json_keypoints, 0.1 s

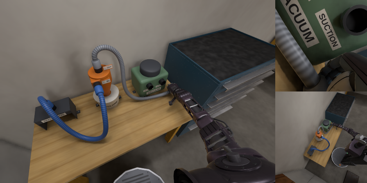R 590 -401 27, 36 -31 -88, 93 20 31, 33, tips 13 17 104, 17 63 105, 3 63 105, -11 62 102, -23 59 91. Base. Head -15 50. Camera 126 -23 676, 62 -17 -77, -26 -97 0
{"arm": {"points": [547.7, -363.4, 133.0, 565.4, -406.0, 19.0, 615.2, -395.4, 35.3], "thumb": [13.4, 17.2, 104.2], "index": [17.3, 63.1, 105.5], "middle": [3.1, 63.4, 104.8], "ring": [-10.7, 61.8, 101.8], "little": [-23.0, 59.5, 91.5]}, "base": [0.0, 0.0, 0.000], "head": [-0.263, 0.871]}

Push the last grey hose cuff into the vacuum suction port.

{"arm": {"points": [537.0, -368.6, 169.3, 561.9, -410.9, 58.1, 597.8, -401.8, 69.4], "thumb": [14.5, 43.5, 96.1], "index": [16.7, 46.5, 102.0], "middle": [3.4, 56.0, 103.0], "ring": [-10.5, 58.7, 101.3], "little": [-23.0, 59.3, 91.4]}, "base": [0.2, 0.1, 0.000]}
